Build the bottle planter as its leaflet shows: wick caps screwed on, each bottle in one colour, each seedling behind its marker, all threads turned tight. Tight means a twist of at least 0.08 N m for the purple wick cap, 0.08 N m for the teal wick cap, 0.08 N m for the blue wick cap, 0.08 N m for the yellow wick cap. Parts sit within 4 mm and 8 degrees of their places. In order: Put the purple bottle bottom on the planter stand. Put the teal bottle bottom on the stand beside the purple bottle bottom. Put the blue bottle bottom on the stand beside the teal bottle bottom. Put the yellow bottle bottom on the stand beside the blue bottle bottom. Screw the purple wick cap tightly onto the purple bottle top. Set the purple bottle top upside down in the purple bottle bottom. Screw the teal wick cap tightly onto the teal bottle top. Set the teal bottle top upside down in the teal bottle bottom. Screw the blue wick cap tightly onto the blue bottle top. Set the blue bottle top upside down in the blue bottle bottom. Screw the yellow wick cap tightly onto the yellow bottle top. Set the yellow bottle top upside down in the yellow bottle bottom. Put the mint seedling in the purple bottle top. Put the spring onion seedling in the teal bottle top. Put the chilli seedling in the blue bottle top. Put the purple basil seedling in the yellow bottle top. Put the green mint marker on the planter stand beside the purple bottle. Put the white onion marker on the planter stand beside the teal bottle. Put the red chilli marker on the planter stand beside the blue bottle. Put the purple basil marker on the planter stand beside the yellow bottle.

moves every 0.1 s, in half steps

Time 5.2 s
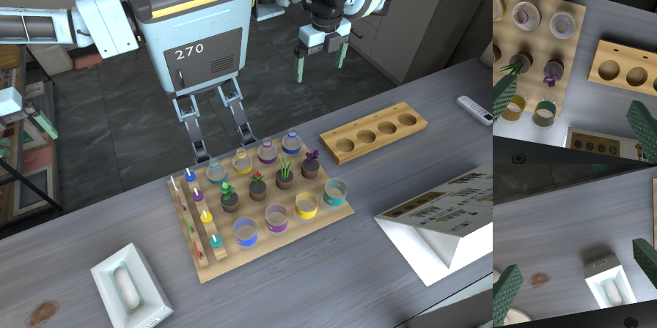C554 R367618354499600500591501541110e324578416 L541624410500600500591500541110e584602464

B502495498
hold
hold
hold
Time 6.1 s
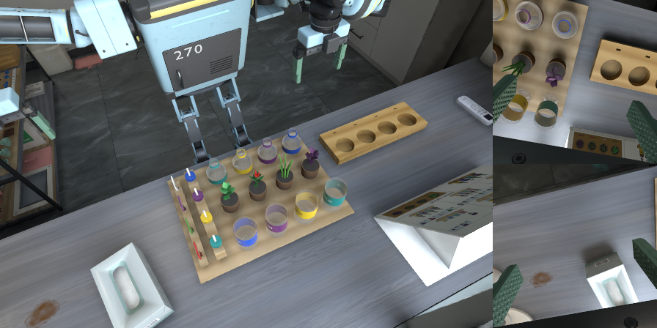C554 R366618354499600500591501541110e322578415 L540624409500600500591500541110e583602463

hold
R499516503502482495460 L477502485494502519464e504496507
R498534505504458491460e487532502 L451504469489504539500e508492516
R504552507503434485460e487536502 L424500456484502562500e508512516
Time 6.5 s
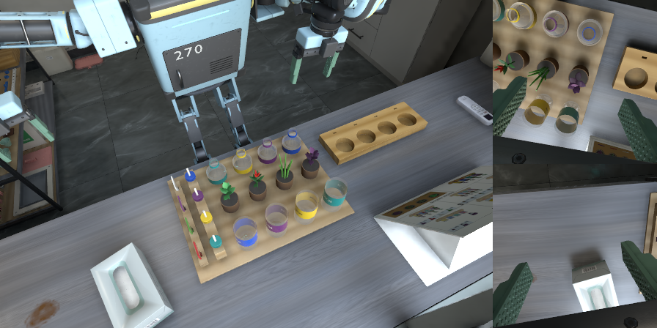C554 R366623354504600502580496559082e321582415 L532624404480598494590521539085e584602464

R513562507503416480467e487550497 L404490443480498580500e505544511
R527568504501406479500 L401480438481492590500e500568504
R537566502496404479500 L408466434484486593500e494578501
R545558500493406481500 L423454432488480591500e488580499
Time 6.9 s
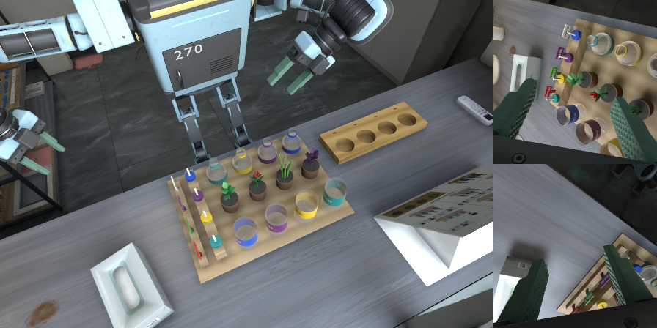C554 R372638355516598509521487597056e320593413 L512619391426564480554575538074e584614465

R554552500491404482500 L434448428493472591500e484586499
R559540497487404484500e527606451 L452446423500466592500e477588498
R563528495486406485500e539600449 L470448419505460589500
R567516495485404488500e544570449 L487454412511454588500
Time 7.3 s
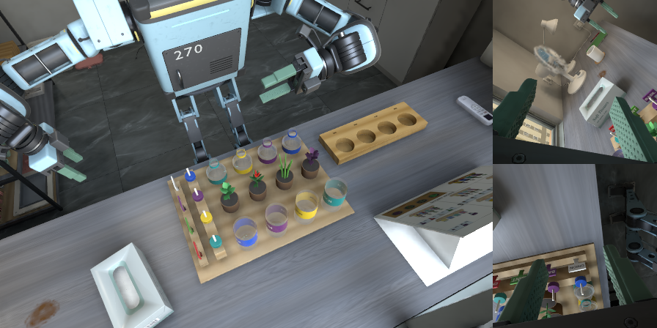C554 R385646355519597514449497586056e325614403 L503607374410507456485588545074e579631464

R567508495484406490500e545536448 L503466409516450584500
R560504494483414493500e540518455 L516484413519450573500
R553506493484424495500e536506461 L523498421523452562500
R546506494485430497500e531500469 L523506430524456555500
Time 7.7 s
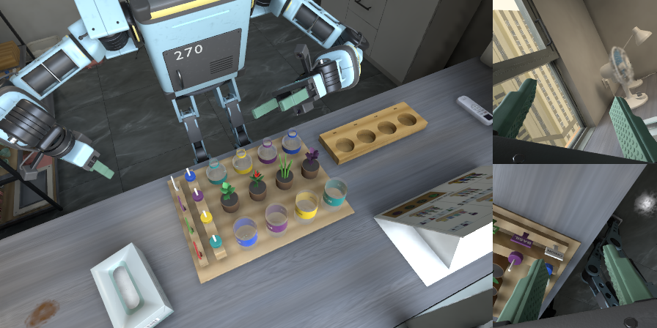C554 R398647353514598513408508539056e334620393 L506605355437476426430559540074e574641462

R545508495486436498500e530498471 L525516438524458548500e516440478
R542510494487438500500e528496472 L530530440528458542500e510436470
R541510493486436503500e530496471 L534544438534456541500e496450462
R547512492482424505500e536498468 L534564435543448545500e476470449
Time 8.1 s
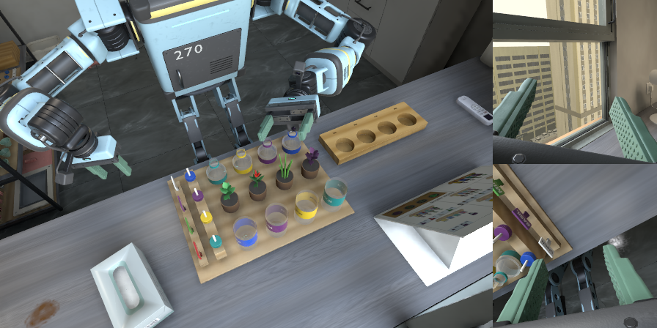C554 R408649352507599509401508488056e341619386 L513612342474479406405523522074e575630456

R548516489480418505500e538496469 L535588437553440547500e458488439
R539512489483432506500e530492476 L530606444562440543500e442494431
R527510491489452505500e523496484 L519622459569440539500
R512506496495474503500 L506628477574442536500
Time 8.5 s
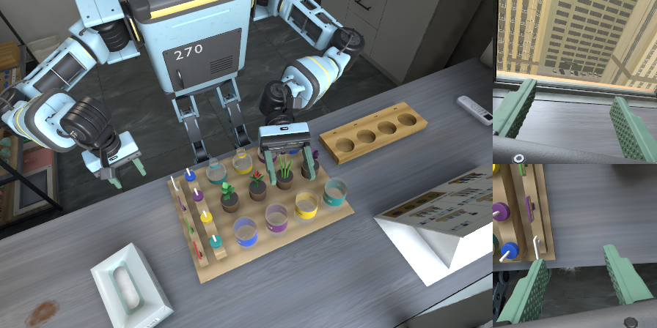C554 R415652349501600500417501444056e348618381 L519636331518525405403491479074e563628441

L494632492577448533500
L479626506577456528500
L465614515576462526500
L463590519565470523500
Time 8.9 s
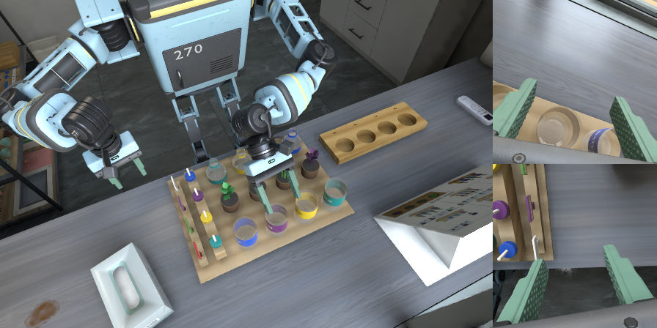C554 R415652350500600500418500443056e349618381 L513662333533575443417494444074e542628428

L463566519552478518500
L476536514530488510500
L492512506511496504500
hold
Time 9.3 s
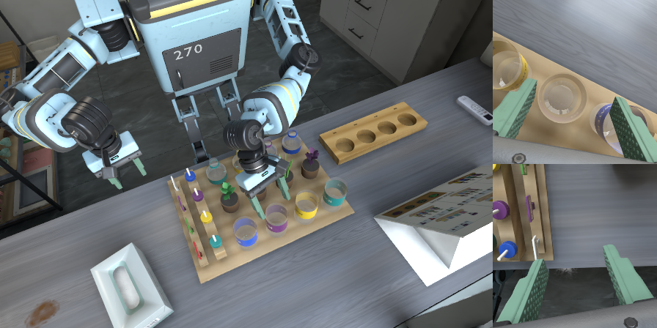C554 R415652350501600500417500444056e348618381 L509669335531587461422500437074e530627423

hold
L507516501
L513534504
L512550505
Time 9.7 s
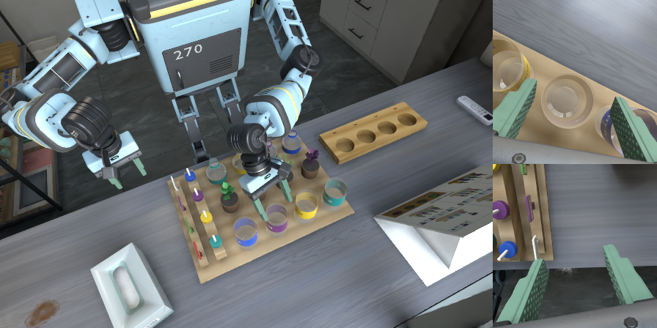C554 R415652350501600500417501444056e348618381 L511674336531587461422500437074e531629424

L505554502500500500497
L502552499500500500500
L499540498500500500497
L498522501
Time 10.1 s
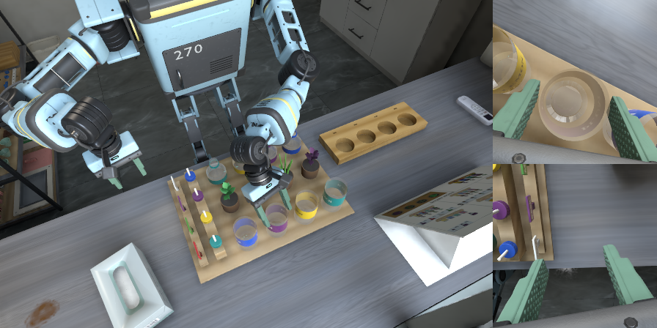C554 R415652350501600500417501444056e348618381 L512684336532587461422500437068e530633425

L498506501500500500497
hold
L500500500500500500497
L500500500
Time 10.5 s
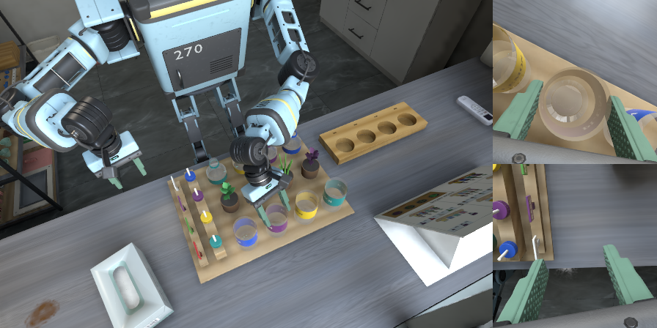C554 R415652350501600500417501444056e348618381 L511684336532587461422500437063e530634425

L500500500500500500497
L500496500
L500480500500500500497
L500458500
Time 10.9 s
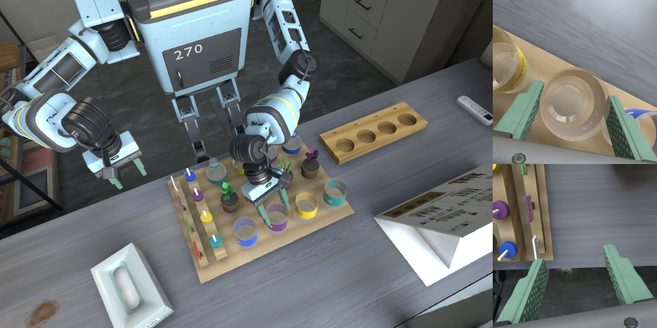C554 R415652350501600500417501444056e348618381 L511682336532587461422500437061e530633425

L500432500500500500497
L500410500
L503398501500500500497
L504394503
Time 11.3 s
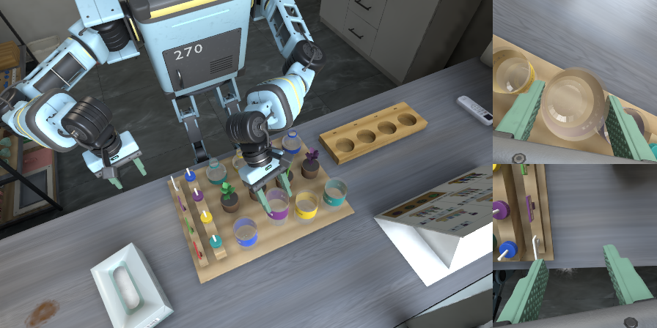C554 R415652350501600500417501444056e348618381 L512661336531587461422500437059e533625423

L511396508500500500497
L522402518
L546426537
L568456555500500500497
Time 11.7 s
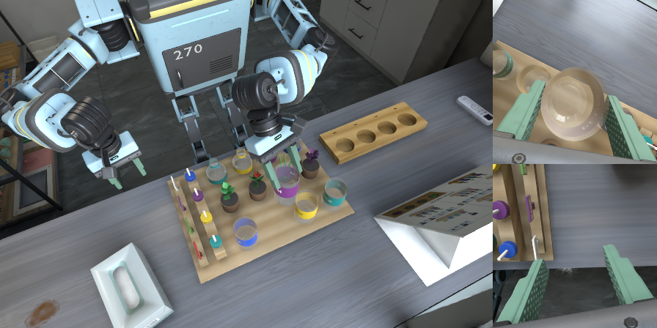C554 R415652350501600500417501444056e348618381 L519642342531586461422500437058e540617424

L582480564
L585494567
L585502567
L586502568
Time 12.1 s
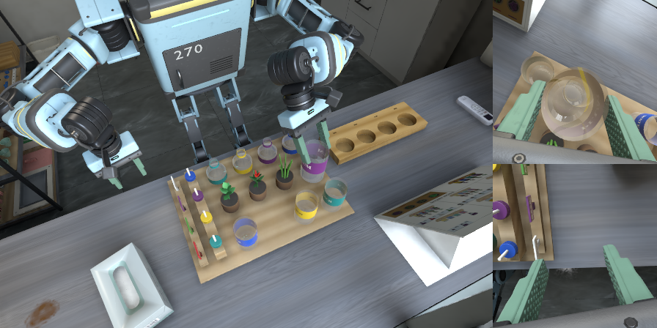C554 R415652350501600500417501444056e348618381 L537640356531586460422500438058e559620435

L586504568
L585504567
L586504568
L584500567
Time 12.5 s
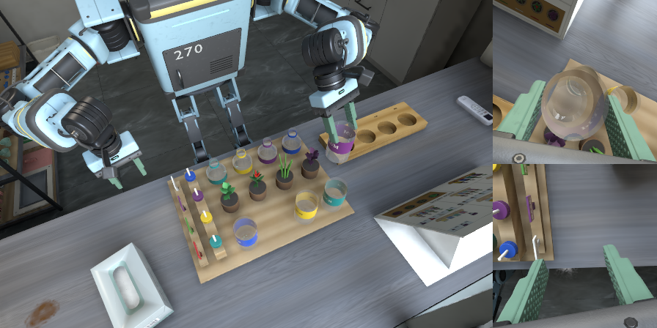C554 R415652350501600500417501444056e348618381 L554641370531586460422500438058e574622452

L584500567e556494584
L583500566
L585500567
L583500566
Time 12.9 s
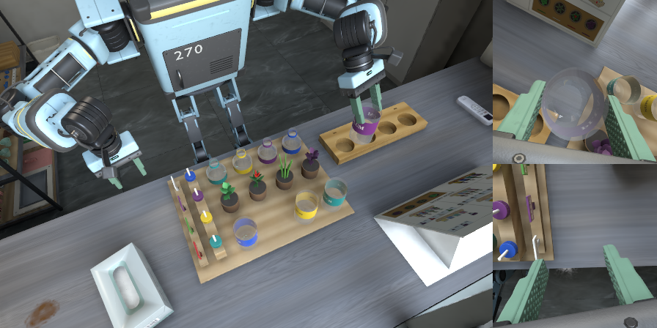C554 R415652350501600500417501444056e348619381 L575641387531587461422500438058e586621471

L584502567
L584502567
L584500567
L585500567
